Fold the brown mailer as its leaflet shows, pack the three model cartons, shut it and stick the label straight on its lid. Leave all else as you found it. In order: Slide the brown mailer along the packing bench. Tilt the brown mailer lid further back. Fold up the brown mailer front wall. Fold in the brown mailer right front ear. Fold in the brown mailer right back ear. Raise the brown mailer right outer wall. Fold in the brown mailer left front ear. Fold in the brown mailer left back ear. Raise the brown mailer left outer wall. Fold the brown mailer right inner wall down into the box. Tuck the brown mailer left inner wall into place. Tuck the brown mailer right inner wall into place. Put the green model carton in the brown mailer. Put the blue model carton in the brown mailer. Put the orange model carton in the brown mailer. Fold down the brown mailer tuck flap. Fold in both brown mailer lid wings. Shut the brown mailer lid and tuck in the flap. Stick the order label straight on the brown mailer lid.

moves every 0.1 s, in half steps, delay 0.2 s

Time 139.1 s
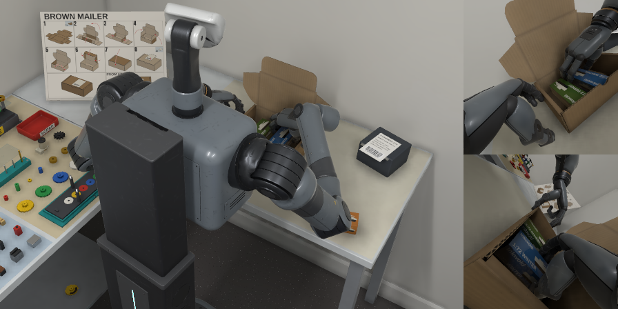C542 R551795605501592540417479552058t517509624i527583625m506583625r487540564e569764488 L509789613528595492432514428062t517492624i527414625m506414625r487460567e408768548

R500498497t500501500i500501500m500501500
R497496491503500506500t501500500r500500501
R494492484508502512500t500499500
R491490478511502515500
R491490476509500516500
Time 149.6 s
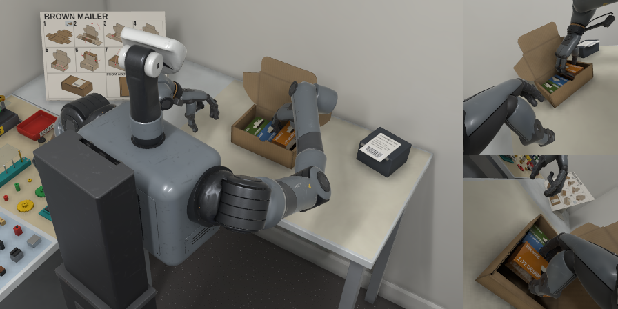C542 R552789596512597519416500555045t517516624i526577625m506577624r487542557e553742489 L489774593528596490429514431062t517492624i527414625m506414625r487460567e389765533

Rt500499500i500501500m500501500
R500498500t500499500i500501500m500501500
Rt500498500i500502500m500502500
Rt500498500i500502500m500502500
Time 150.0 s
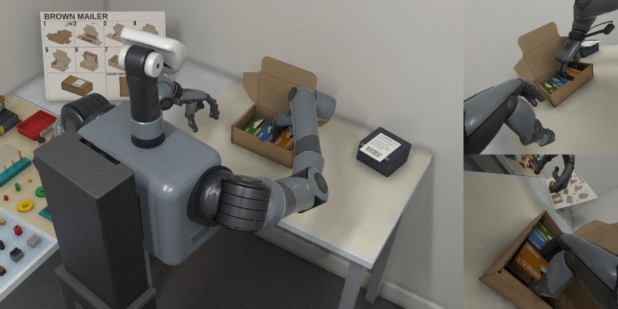C542 R552792596512597519416500555047t517515624i526578625m506578625r487542557e552743489 L489774593528595490429514431062t517492624i527414625m506414625r487460567e389765533

Rt500496500i500504500m500504500
Rt500497500m500502500r500499503
hold
Ri500502500
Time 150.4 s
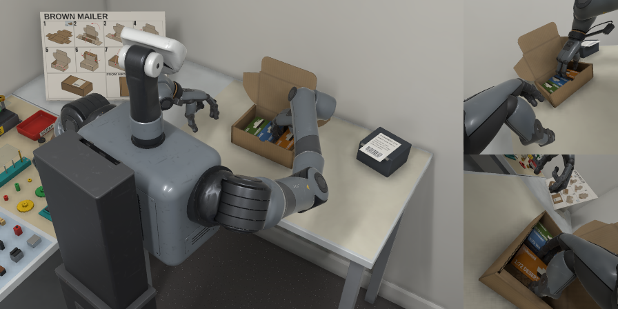C542 R552792596512597519416500555052t517512624i527580625m506581625r487542557e552743489 L489774593528596490429514431062t517492624i527414625m506414625r487460567e389765533

Rt500498500i500502500
Ri500502500
Rt500497500i500502500
Rt500497499
